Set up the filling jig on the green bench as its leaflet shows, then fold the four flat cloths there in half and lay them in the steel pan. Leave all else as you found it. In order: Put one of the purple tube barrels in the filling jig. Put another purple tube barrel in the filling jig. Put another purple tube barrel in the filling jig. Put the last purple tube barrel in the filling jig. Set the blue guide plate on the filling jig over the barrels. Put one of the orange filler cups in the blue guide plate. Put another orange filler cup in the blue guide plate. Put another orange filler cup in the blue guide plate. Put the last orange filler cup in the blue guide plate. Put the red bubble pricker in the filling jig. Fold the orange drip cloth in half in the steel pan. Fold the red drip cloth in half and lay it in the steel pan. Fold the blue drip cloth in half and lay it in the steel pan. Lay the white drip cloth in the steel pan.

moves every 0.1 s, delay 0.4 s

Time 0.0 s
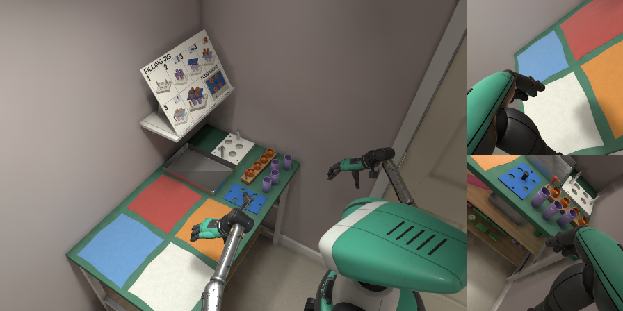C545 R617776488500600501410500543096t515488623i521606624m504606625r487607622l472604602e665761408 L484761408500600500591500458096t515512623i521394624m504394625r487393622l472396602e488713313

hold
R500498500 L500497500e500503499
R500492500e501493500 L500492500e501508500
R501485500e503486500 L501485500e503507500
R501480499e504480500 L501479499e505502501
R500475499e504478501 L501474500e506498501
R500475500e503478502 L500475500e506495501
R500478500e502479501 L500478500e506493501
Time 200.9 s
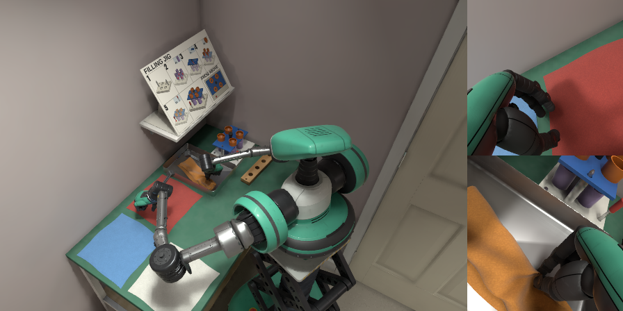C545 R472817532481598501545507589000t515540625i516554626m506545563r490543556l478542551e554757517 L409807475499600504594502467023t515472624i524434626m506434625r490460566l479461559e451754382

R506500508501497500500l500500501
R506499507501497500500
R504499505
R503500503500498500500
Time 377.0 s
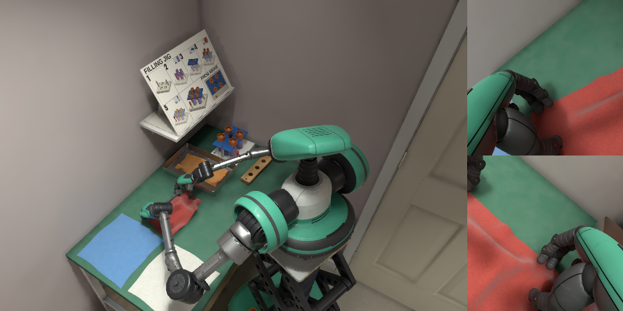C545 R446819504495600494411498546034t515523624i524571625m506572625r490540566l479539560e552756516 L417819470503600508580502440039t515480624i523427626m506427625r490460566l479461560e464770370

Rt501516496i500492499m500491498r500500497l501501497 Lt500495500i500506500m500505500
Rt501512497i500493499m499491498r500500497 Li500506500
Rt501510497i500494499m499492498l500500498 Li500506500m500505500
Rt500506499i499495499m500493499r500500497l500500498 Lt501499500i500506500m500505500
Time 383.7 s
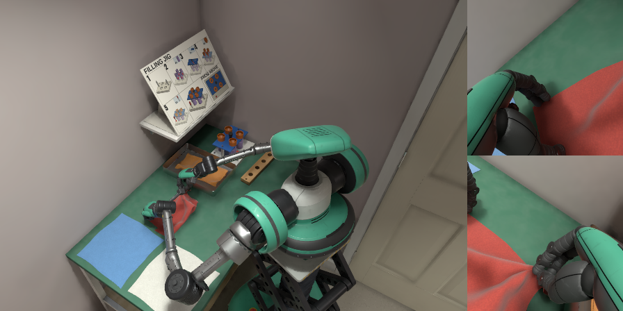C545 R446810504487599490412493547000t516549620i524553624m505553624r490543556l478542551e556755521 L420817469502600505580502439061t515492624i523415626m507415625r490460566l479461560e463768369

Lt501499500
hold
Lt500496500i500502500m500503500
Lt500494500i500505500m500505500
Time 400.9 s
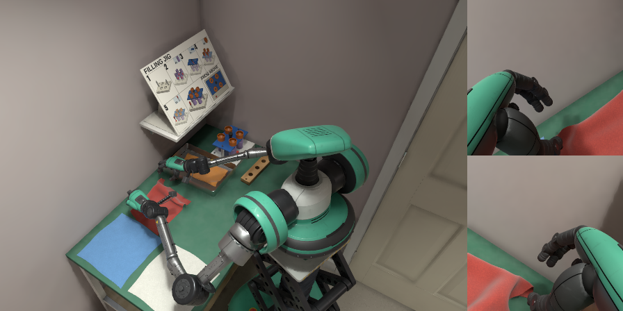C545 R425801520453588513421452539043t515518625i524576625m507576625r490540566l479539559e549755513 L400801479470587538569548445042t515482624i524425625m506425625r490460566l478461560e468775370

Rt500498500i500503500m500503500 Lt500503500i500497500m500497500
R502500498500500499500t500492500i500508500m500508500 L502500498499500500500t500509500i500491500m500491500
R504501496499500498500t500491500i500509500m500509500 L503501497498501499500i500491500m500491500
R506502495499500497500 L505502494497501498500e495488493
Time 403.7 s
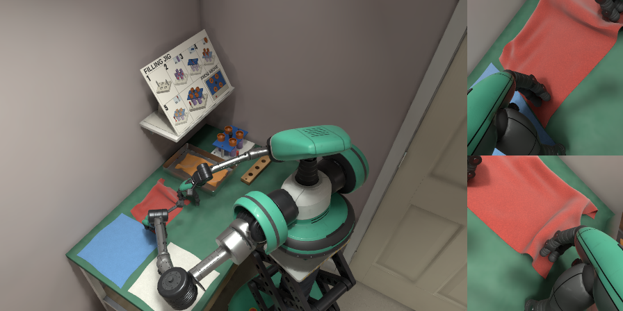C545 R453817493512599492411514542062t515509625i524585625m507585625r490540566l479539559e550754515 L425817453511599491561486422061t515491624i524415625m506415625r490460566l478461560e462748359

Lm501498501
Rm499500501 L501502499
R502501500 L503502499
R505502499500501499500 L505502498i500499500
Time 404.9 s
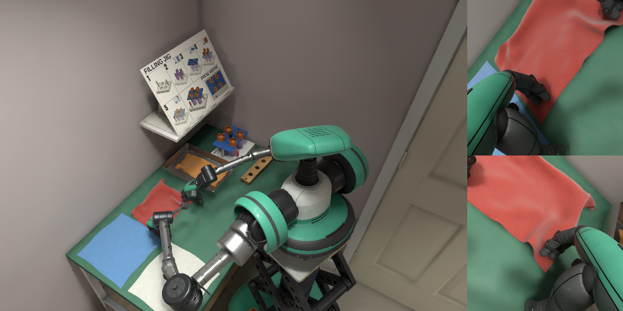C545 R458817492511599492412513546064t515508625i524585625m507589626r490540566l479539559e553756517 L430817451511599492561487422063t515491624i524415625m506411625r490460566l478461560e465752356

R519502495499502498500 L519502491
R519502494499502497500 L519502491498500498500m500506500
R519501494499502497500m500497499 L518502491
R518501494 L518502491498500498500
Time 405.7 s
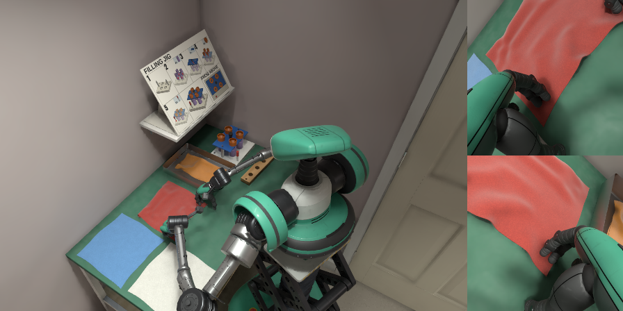C545 R474817488513599490416516552061t515508625i524586625m506582625r490540566l479539559e561759524 L445817445512599490561485422061t515491624i524415625m506415626r490460566l478461560e476759349

R510501497i499494500 L510501495
R507501498i499495500 L507501497m500502500
Ri500499500m500498500 L504501498m500501500
Ri500502500
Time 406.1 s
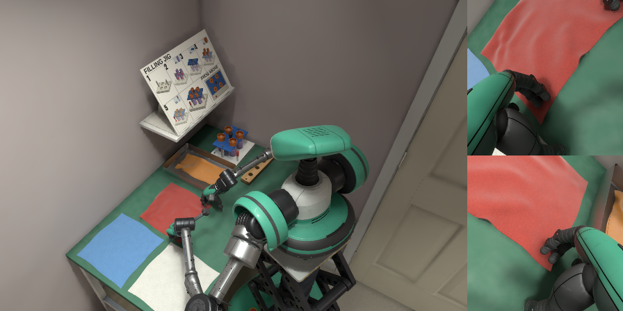C545 R481817486514598489417518553063t515508625i524588625m506583625r490540566l479539559e565759527 L452817442513598488561483422060t515491624i524415625m506416625r490460566l478461560e482761346

Rm500497500
Rm500496500 Li500501500m500501500
Lm500500499
Rt500501500i500499500 Lt500499500i500502500m500501500
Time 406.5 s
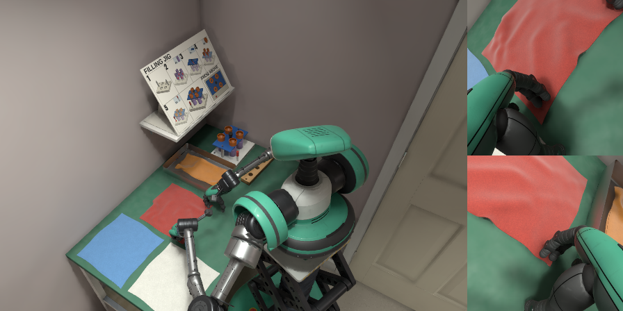C545 R483817485514598489417518553062t515508625i524584625m506587625r490540566l479539559e566759527 L454817441514598488561482423060t515491624i524415625m507416625r490460566l478461560e483762345

R501499499t500503500i500498500m500498500 L501499499
R501496499t501509500i500495500m500496500r500500498l500500499 L501496499i500503500
R500492500t500501500i500499500m500499500r500499500l500500501 L500491500
R499489502i500501500r500500501l500500501 L498488501i500500501m500499500
R495488503500500501500l500500501 L495488503501498500500i500499500
R490489505501499502500t500498500 L491489506503496500500
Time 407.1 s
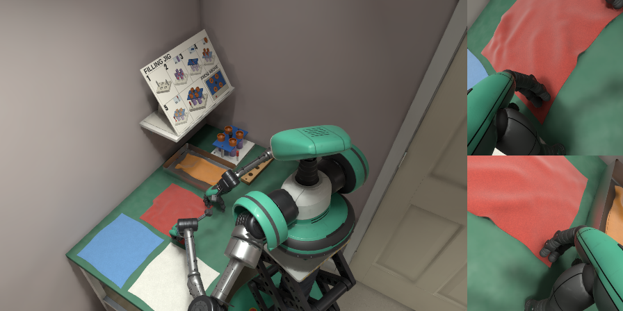C545 R483817485515598488418519553059t515510625i523583625m507585625r490540566l479539559e566759527 L455817441514598487560481423059t515491624i524416625m507417625r490460566l478461560e484762345

R484490507501498504500 L487492508504494500500
R481492509501498505500 L484493511505493501500e492499505
R480494510502498505500 L483494512505492502500
R479494510502497505500 L483494512505492501500
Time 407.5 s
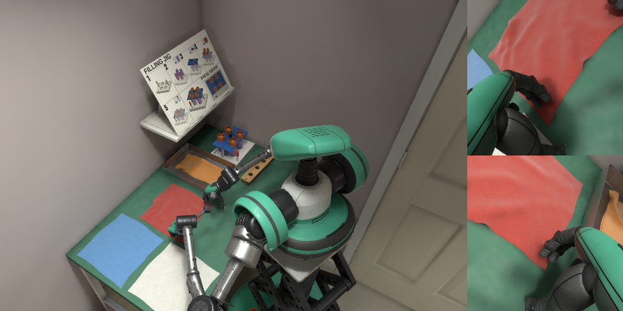C545 R481812486514598488417518553058t515511625i524583625m507584625r490540566l479539560e566758528 L453812442514598489562482424059t515490624i524416626m507417625r490460566l478461560e483762346

R479495510501497505500 L483495512505493501500
R480496511501498504500 L482496512505493502500
R480498512501499504500e493496497 L483498513504494502500
R480501513501499504500e493496496 L483501513503495502500
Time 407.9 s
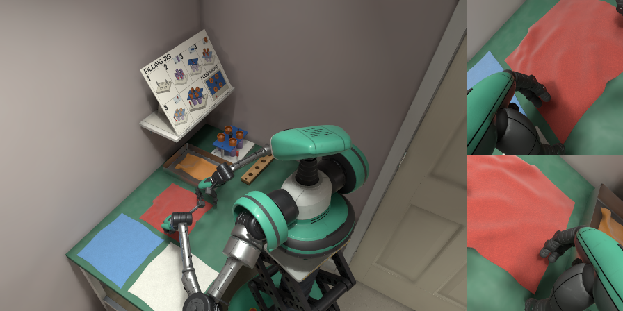C545 R473809490508599491415511551059t515510625i524583625m507584625r490540566l479539560e564756527 L446809447514599497570489430059t515490624i524416625m507416625r490460566l478461560e480762348

R481502513502499503500 L482502513503496502500
R481502513502499503500 L482501514503496502500
R481502513501499503500 L483502514502496502500e483489511
R481502513501499503500 L484502514502496502500e483488511
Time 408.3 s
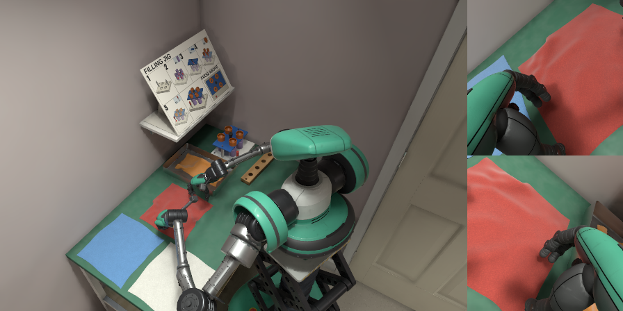C545 R463808495502600493413506548059t515510625i524583625m507584625r490540566l479539560e561755525 L438808452511599505577494436059t515490624i524416625m507416625r490460566l478461560e475762351

R483505512501499503500 L485505512503496501500e487491510
R486508510 L487508510502496501500
R492513506501500501500 L492512506
R497517502501500501500 L498516502
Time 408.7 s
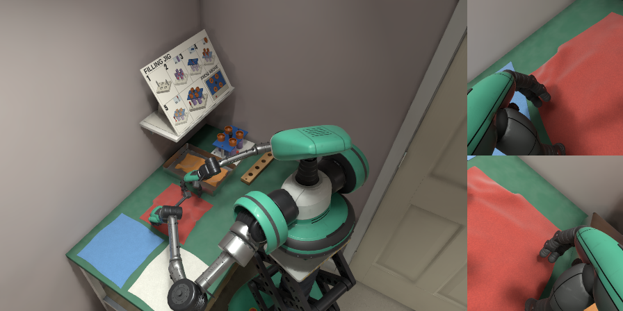C545 R455809500499600494412502547059t515510625i524583625m507584625r490540566l479539560e557754522 L430809458508599508581499441059t515490624i524416625m507416625r490460566l478461560e468758356

R499516500 L500516500501500501500
R500513500 L501514500
R501510500 L501510500
R501507500 L500506500
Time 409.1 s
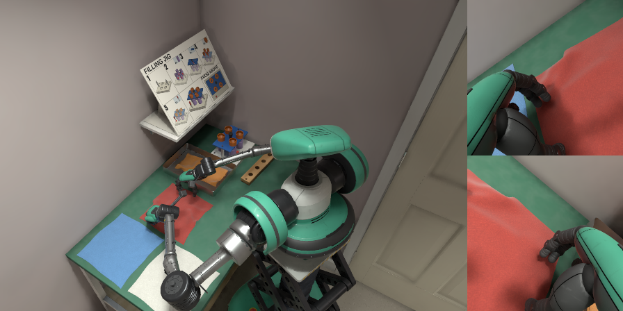C545 R449814504497600495411500546059t515510625i524583625m507584625r490540566l479539560e554756519 L425814462507599511583500444059t515490624i524416625m507416625r490460566l478461560e463755360

R500503500 L500503500
hold
hold
Rt500505500i500495500m500495500 Lt500494500i500505500m500504500
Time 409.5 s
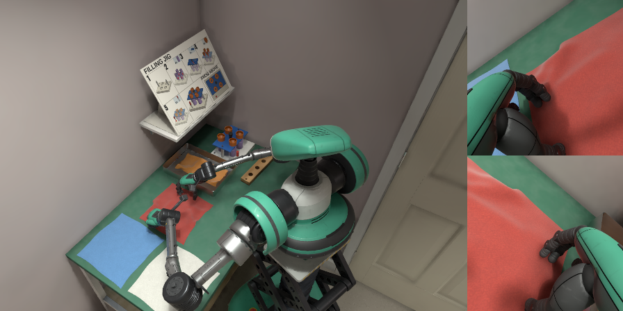C545 R449819504496600496411499546059t515510625i524583625m507584625r490540566l479539560e554759518 L425819462506599512583502444059t515490624i524416625m507417625r490460566l478461560e464758360

hold
Ri500495500 Li500505500m500505500
Ri500495500m500495500 Lt500494500i500505500
Ri500495500m500495500 Li500505500
Rt500500499i500495500 Li500505500m500505500
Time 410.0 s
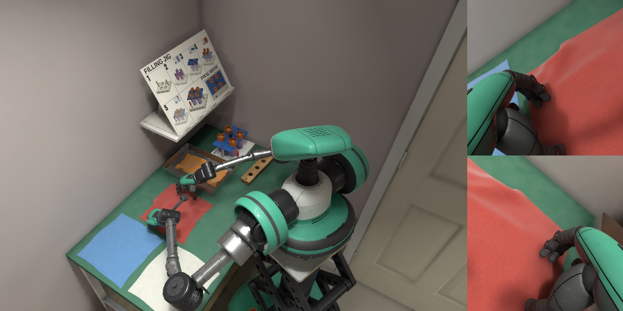C545 R449819504496600496411499546058t515510625i523583625m507584625r490540566l479539560e554759517 L425819462505599512583502444058t515491624i524417625m506417625r490460566l478461560e464759361

Ri500495500m500495500 Lt500495500i500505500
Ri500495500 Lt500495500i500505500
Ri500495500m500495500 Lt500495500i500504500m500505500
Rt500500501i500495500m499500500 Li500504500
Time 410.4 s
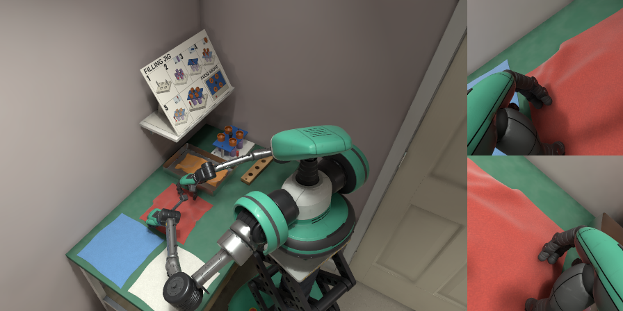C545 R449819504496600496411498546053t515511625i523576625m507581625r490540566l479539560e554759517 L425819462505599512583502444051t515488624i524424625m507419625r490460566l478461560e464759361

Ri500495500 Lt500494500i500504500
Ri500495500 Li500504500m500505500
Ri500495500 Lt500494500i500505500
Ri500495500 Li500505500m499505500
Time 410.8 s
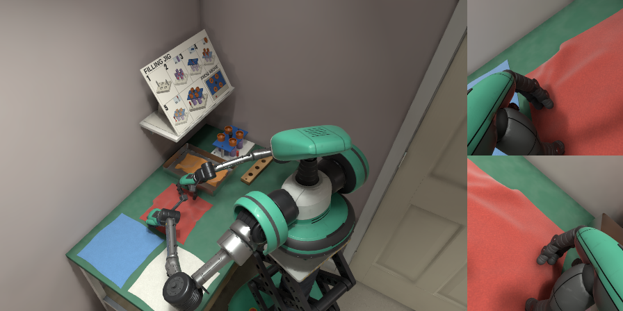C545 R449819504496600496411498546049t515510624i523569625m507580625r490540566l479539560e554759517 L425819462505599512583502444047t515487624i524430625m507421625r490460566l478461560e464759361

Ri500495500 Lt500494500i500505500m499505500
Ri500495500 Lt500494500i500505500m499506500
Ri500495500 L501504499t500494500i500505500
Ri500495500 Lt500494500i500505500
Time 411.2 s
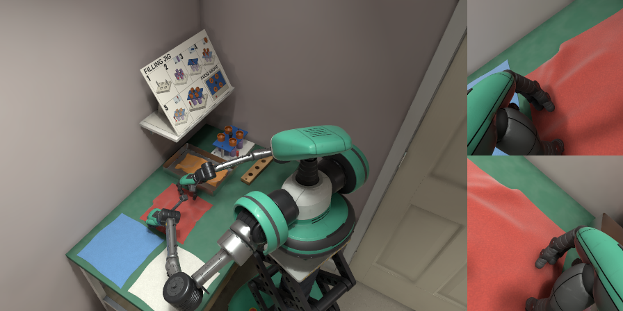C545 R449819504496600496411498546046t515511625i524563625m506581625r490540566l479539560e554759517 L425818462505599512583502444041t515484625i524435625m507422625r490460566l478461560e464759361

Ri500495500 Lt500493499i500505500m500502499
Ri500494500 Lt500493499i500505500
Ri500494499 Lt500493500i500505500
Ri500494498 Lt500498500i500506500m500501500
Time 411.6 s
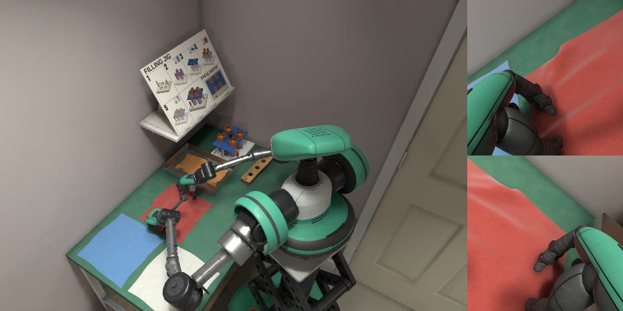C545 R449819504496600496411498546043t515511625i524557626m506581625r490540566l479539560e554759517 L425818462505599512583503444033t515480625i524441625m506423626r490460566l478461560e464759361

Rt501514498i498495497m500494499r500500499l500500499 Li500506499
Rt502525496i497492497m500489498r500500497l500500497 Lt500492499i499503499m500502500
Rt503534492i497490495m500484496l501500497 Lt501480495i497506497m500508498r500500498l501499498
Rt502529492i497489495m500486497r500500497 Lt502470490i496509495m500513496r500500497l501500497
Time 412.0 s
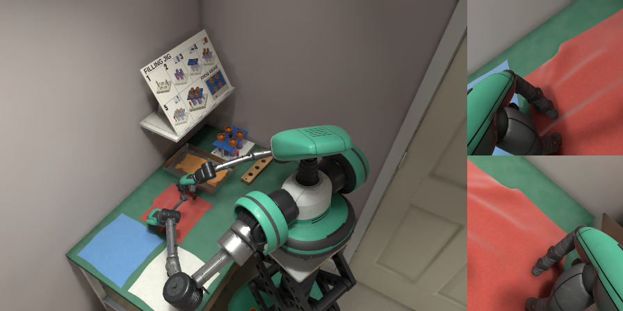C545 R449819504496600496411498546040t515511625i524551626m506581625r490540566l479539560e554759517 L425818462505599512583502444027t515477625i524447626m506423625r490460566l478461560e464759361

Rt502518494m500489498r500500497l501501497 Lt503470489i497511495m499515496l501500497
Rt502516495m500493499 Lt503476490i497512495r500500497l501500497
Rt503516494i496490495m500494499r500500497 Lt503478491m500506499r500500497
Rt503517494m499495499r500500497l500500498 Lt504481492i493514494m500505499l500500498
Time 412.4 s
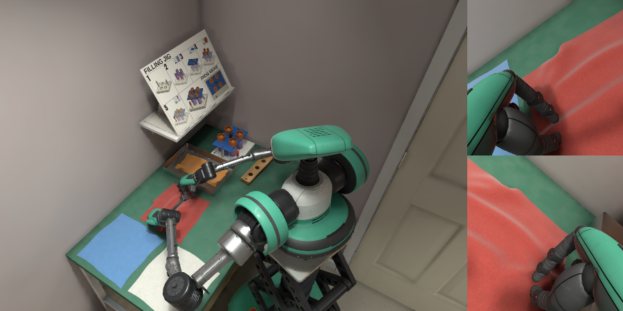C545 R449819504496600496411499546010t516532622i522542622m506571623r490540564l479539558e554759517 L425819462506599512583502444019t515473624i523453624m506425625r490460566l479461560e464759361

Rt504517493m499495499l500500498 Lt504482493m500506499r500500497l500500498
Rt504516494m500496500r500501497l500500498 Lt505483493i493514493l500500498
Rt505515494m500496499l500501498 Lt506483492i495516492m500506498r500499497l500499498
Rm500495499 Lt507483492l500499498
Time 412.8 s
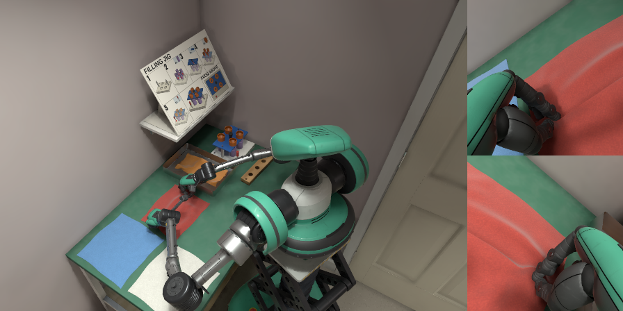C545 R449820504496600496411499546000t514538621i522544623m506560621r490540561l479540555e554759517 L425819462506599512583502444000t514457620i526453625m506438622r490460562l479461556e464759361

Rr499501499 Lt506482492i494514493m500507498r500499498
Rl500501499 Lr500499498l500499498
Ri495491495r499501499
Rr500501499 Lt506482492r500499499l500499499
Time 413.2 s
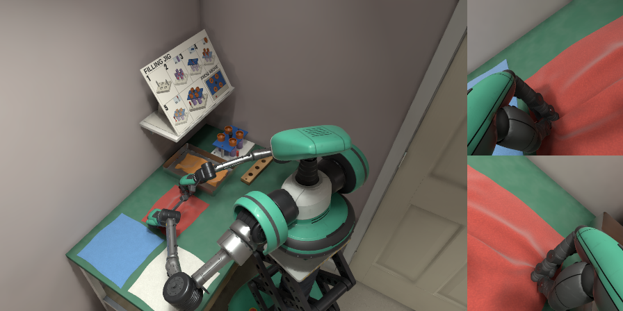C545 R449819504496600496411499546000t513543620i523543623m506557621r491541557l479540552e554759517 L425819462506599512583502444000t512455620i525452625m506439622r490460559l479460553e464759361

Lm499507497r500498499
Rt505515494i495492496
Rr500501500 Lm499508497
hold
Rm500494498
Rt505515493
hold
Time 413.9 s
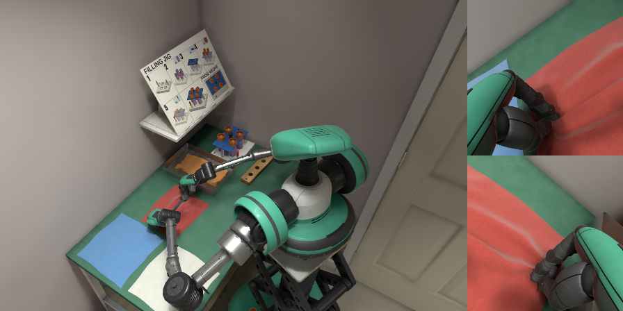C545 R449819504496600496411499546000t513543620i524543623m506557622r490542556l478542551e554759517 L425819462506599512583502444000t512454621i525452625m506439623r490457556l478458551e464759361

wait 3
R500499500 L500500499
R500497500 L500497499
R500493500 L500493499499500500500
R500489500 L500490499
R500487501e500492504 L500488500499500501500
R501487501e500491504 L500488500
R501488500 L500487500499500501500
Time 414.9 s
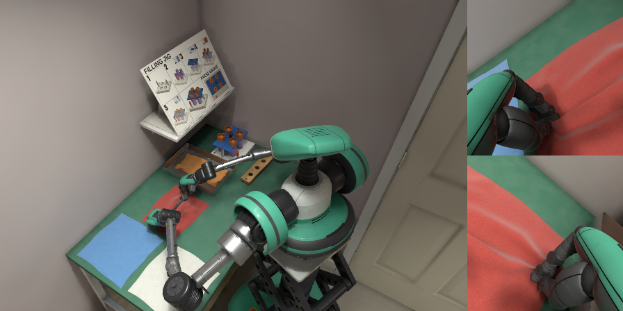C545 R449819504496600496411499546000t513544620i524542623m506557622r490543556l478542551e554759518 L425818462506599512583502444000t512454621i525452625m506440623r490457556l478458551e464759361

R500488500 L500487500
R500488501 L500489499498500500500
R500488501 L500489499
R500491500 L500491500
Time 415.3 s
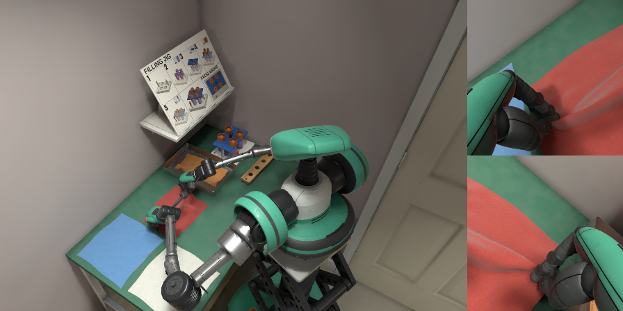C545 R449814504496600496411499546000t513544620i524542623m506557622r490543556l478542551e554756519 L425814462505599510583502445000t512454621i525452625m506440623r490457556l478458551e463756360

R501494500 L500494500499500501500
hold
R500499500 L500499500500500500500
hold
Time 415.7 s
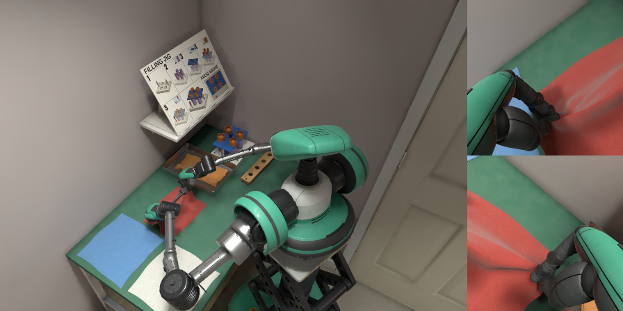C545 R449809504496600496411499546000t513544620i524542623m506557622r490543556l478542551e555754520 L425809462504600508583501444000t512454621i525452625m506440623r490457556l478458551e462754360

hold
hold
R501501500t504513494i496494497m500496498
R501502500t503498500i500506501m500506501r500498502l500500502
R501503500t502477504i503527504m500520503r500499504l501497505
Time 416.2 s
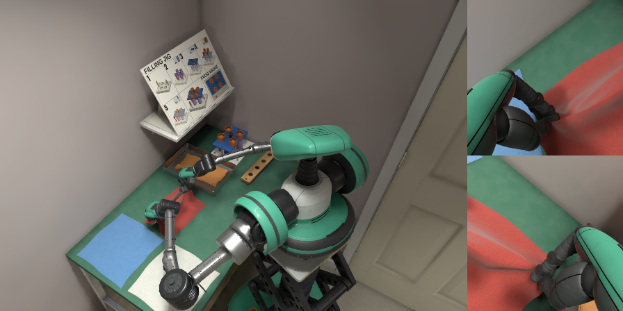C545 R449807504496600496411499546000t513544620i524542623m506557622r490543556l478542551e555753520 L425807462504600508583501445000t512454621i525452625m505440623r490457556l478458551e462753361

R500503499t503471504i502537502m500520503r500499506l500499506
R500503499t502470504i502529502m500520502r500499505l500499504
R501502499t500483501i498516499l500500502
Ri499507499r500500502l500500502
Rr500500502
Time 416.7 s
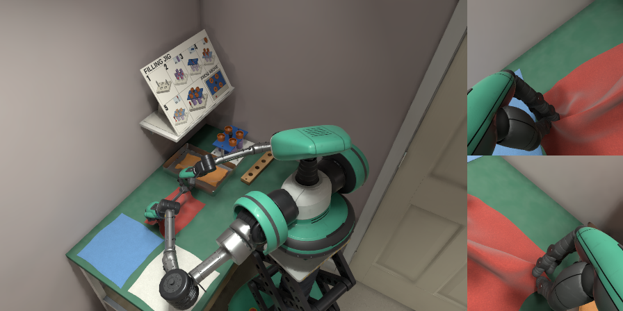C545 R450808504496600496411499546015t514533623i525558626m506569624r490542559l479540554e555754520 L425807462504600508583501445000t512454620i525452625m506440623r490457556l478458551e462753360

R500500500r500500502
Rl501500501
Rr500499501
Rr500499501
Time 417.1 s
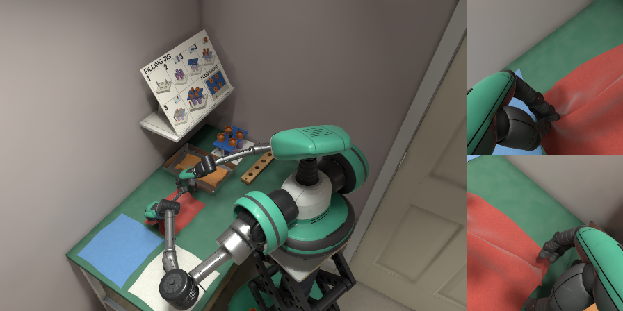C545 R450809504496600496411499546057t515511625i524582626m506584625r490541563l478540558e555754520 L425807462504600508583501444000t512454620i525453625m506440623r490457556l478458551e462753360

Rl500499501
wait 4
R499501499t500494500i500506500m500506500
R499502499 L500500500501500500500
R498504498499500501500i500505500 L500501499501501499500
R497506497 L500502499501501499500
R497506497499500501500m500501500 L500501500502501499500
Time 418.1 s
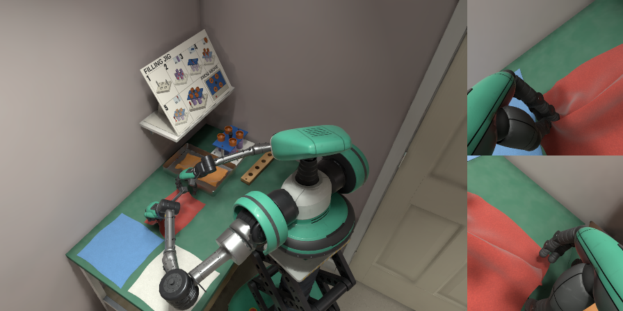C545 R450809504496600496411499546059t515510625i524583626m506584625r490540566l478539560e555754520 L425807462504600508583501444000t512454620i525453625m506440623r490457556l478458551e462753360

R498507498 L500501500
R499507498499501500500 L500502500501500499500
R500507498 L500502500502500499500
R500507499 L500501499502501499500
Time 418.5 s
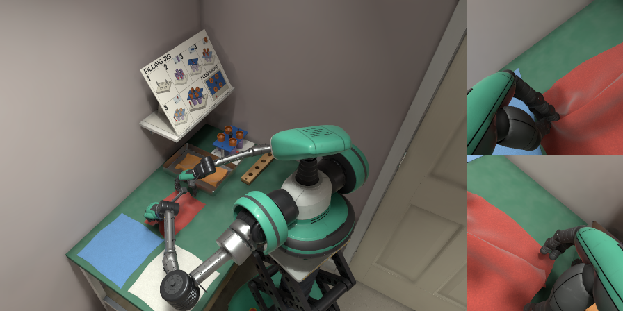C545 R449811503496600495411499546070t515504625i524589626m506589625r490540566l478539560e554755519 L425808462505599509583501444000t512454620i525453625m506440623r490457556l478458551e463754360

R501507499500501500500 L500501499502501499500
R501506499 L500501500
R500504500 L500501500501500499500
hold
